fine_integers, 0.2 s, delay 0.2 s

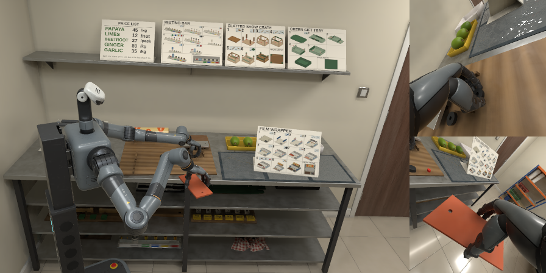R 486 -303 201, -1 0 -100, 100 -1 -1, 84, tips 17 -4 124, 28 97 125, 6 97 125, -17 97 121. L 788 228 25, 0 1 -100, -100 -8 0, 19, tips 17 -28 123, 25 -62 124, 6 -64 124, -13 -40 62. Base. Camera -223 -1484 1131, 48 76 -43, 86 -51 6
48622,-30345,20113,-22361,-22030,82,8418,1667,-359,12411,2815,9681,12483,560,9737,12511,-1712,9747,12134,78814,22758,2503,-23100,21254,81,1912,1678,-2772,12322,2491,-6225,12398,560,-6444,12444,-1322,-4044,6191,0,0,0

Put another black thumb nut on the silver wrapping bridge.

48639,-30323,20151,-22362,-22031,82,6957,1829,3070,12422,2815,7781,12685,460,8644,12518,-1813,9216,12202,78835,22760,3977,-23093,21246,71,412,2069,-5933,11024,2392,-4647,11811,560,-4746,11649,-1327,-4145,5697,-1,0,1
